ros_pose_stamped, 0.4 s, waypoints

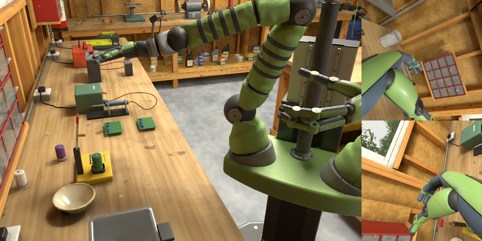R 393 -584 410, 94 -34 -9, -34 -88 -31, 56, tips 15 5 146, 23 75 144, 6 76 143. L 508 16 452, 2 -100 6, -96 0 27, 118, tips 15 27 141, 23 -110 144, 6 -110 144. Camera 1118 104 680, -78 -44 -45, -49 87 -1
right_pose: {position: {x: 0.3927, y: -0.5839, z: 0.4103}, orientation: {x: 0.697, y: -0.240, z: 0.676, w: 0.008}}
right_gripper: {position: 0.0563}
right_thumb: {thumb_x: 0.0150, thumb_y: 0.0045, thumb_z: 0.1460}
right_index: {index_x: 0.0231, index_y: 0.0752, index_z: 0.1436}
right_middle: {middle_x: 0.0060, middle_y: 0.0764, middle_z: 0.1435}
left_pose: {position: {x: 0.5081, y: 0.0162, z: 0.4522}, orientation: {x: 0.550, y: -0.409, z: 0.446, w: 0.575}}
left_gripper: {position: 0.1181}
left_thumb: {thumb_x: 0.0151, thumb_y: 0.0275, thumb_z: 0.1409}
left_index: {index_x: 0.0232, index_y: -0.1102, index_z: 0.1438}
left_middle: {middle_x: 0.0061, middle_y: -0.1103, middle_z: 0.1437}

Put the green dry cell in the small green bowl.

right_pose: {position: {x: 0.4036, y: -0.5540, z: 0.3205}, orientation: {x: 0.835, y: -0.263, z: 0.475, w: -0.091}}
right_gripper: {position: 0.0579}
right_thumb: {thumb_x: 0.0149, thumb_y: 0.0035, thumb_z: 0.1454}
right_index: {index_x: 0.0230, index_y: 0.0767, index_z: 0.1438}
right_middle: {middle_x: 0.0060, middle_y: 0.0770, middle_z: 0.1437}
left_pose: {position: {x: 0.5075, y: 0.0153, z: 0.4519}, orientation: {x: 0.550, y: -0.410, z: 0.447, w: 0.574}}
